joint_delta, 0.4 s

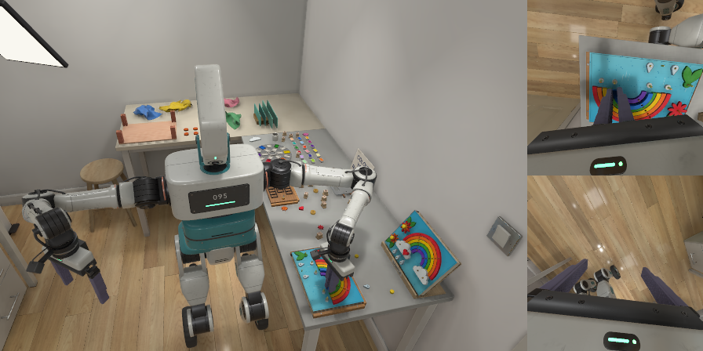R joints 142 83 -113 113 107 -114 72, 330 -420 232, 0 0 -100, -64 -77 0, 128. L joints 86 74 -88 118 -92 88 -34, 384 337 52, 1 0 -100, -98 -20 -1, 11. Torso joints 301. Base. Camera 1016 -99 1064, -77 22 -59, 26 96 2

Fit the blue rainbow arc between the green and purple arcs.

L493500497499493492500515 B500500500
